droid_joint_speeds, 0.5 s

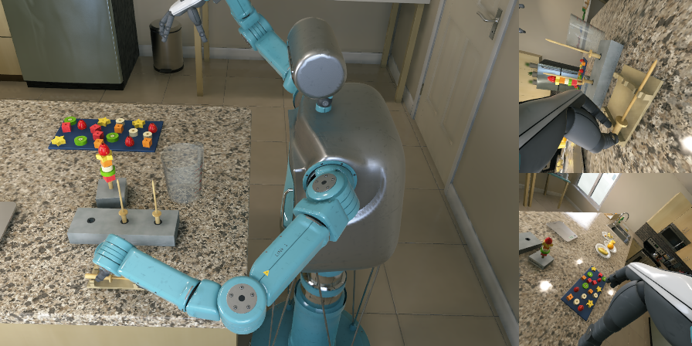R joints 114 58 -49 98 82 -115 35, 448 -348 384, 0 0 -100, 100 0 0, 96, tips 15 -12 123, 21 106 124, 4 106 125. L joints 69 51 -57 84 97 -59 -81, 600 255 46, 50 -1 -87, 3 100 0, 6, tips 15 -31 125, 15 -61 127, 6 -43 75. Torso joints 298. Base. Camera 258 1056 991, -3 -79 -62, -100 1 4

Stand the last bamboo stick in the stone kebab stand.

[0.00, 0.00, 0.00, 0.00, 0.00, 0.00, 0.00, 0.00, 0.000, 0.000, 0.000, 0.000, 0.000, 0.000, 0.000, 0.000, 0.000, 0.02, 0.00, 0.01, 0.01, 0.00, -0.03, 0.02, 0.87, 0.000, -0.003, 0.001, 0.001, 0.009, 0.000, 0.000, 0.000, 0.000, 0.000, 0.000, 0.000, 0.000]
